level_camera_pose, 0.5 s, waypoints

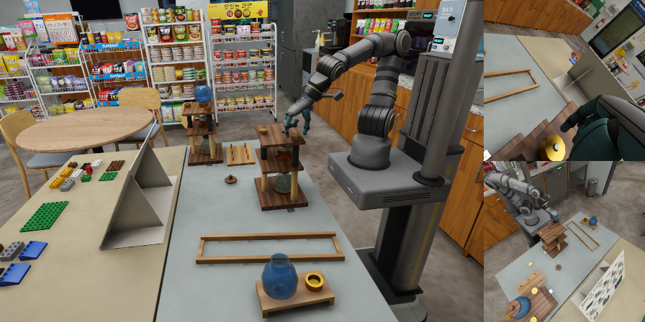R 154 342 837, 0 100 0, -97 0 -25, 29, tips 13 10 104, 13 68 106, 5 36 62. Base. Camera 615, -2 46 89, 100 5 0
R539585459500600500403500475029t500500500i500500500m500500500 B500500500

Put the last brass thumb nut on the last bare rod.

R536578472500600500400499494030
